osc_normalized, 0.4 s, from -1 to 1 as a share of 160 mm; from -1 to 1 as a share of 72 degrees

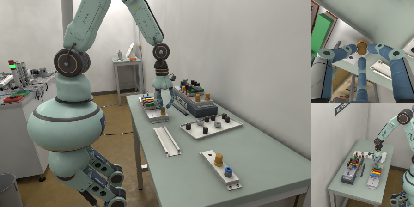R 350 -97 70, 0 -1 -100, 10 -100 1, 25, tips 0 -21 146, 18 10 146, -18 10 146. Base. Camera 125 -886 390, 22 91 -35, 97 -25 -4

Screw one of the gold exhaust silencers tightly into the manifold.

[0.000, 0.000, 0.000, -0.001, -0.001, 0.646, 0.64, 0.000, 0.000, 0.000, 0.000, 0.000, 0.000, -0.007, 0.001, 0.001, 0.000, 0.000, 0.000]
